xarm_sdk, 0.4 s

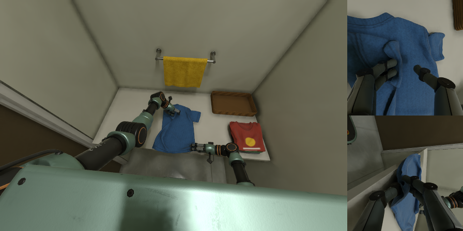R 364 -95 38, 12 89 -44, 6 44 90, 0, tips 0 -6 146, 12 1 146, -12 6 148. L 621 34 46, 14 -47 -87, -30 -86 41, 35, tips 0 27 145, 12 -25 146, -12 -26 146. Base. Head 5 57. Camera 123 6 790, 54 5 -84, 9 -100 0
right.set_servo_cartesian([363.8, -94.8, 37.9, 116.1, 0.0, 172.1])
right.set_gripper_position(0)
right.move_thumb(0.0, -5.8, 146.1)
right.move_index(11.5, 1.4, 146.4)
right.move_middle(-11.5, 6.1, 147.8)
left.set_servo_cartesian([620.6, 33.7, 45.8, 154.6, -14.9, -12.1])
left.set_gripper_position(237)
left.move_thumb(0.0, 26.7, 145.2)
left.move_index(11.5, -25.4, 146.3)
left.move_middle(-11.5, -25.7, 146.3)
base.move(0.0, 0.0, 0.0)
head.move(5.0, 57.0)

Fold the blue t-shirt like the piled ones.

right.set_servo_cartesian([363.9, -66.8, 38.3, 116.2, 0.0, 172.1])
right.move_thumb(0.0, 25.4, 125.8)
right.move_index(11.5, -21.4, 132.8)
right.move_middle(-11.5, -20.6, 133.0)
left.set_servo_cartesian([620.6, 33.1, 45.9, 154.6, -14.9, -12.1])
left.move_thumb(0.0, 27.1, 145.2)
left.move_index(11.5, -25.8, 146.4)
left.move_middle(-11.5, -25.8, 146.3)
base.move(0.0, -26.4, -0.1)
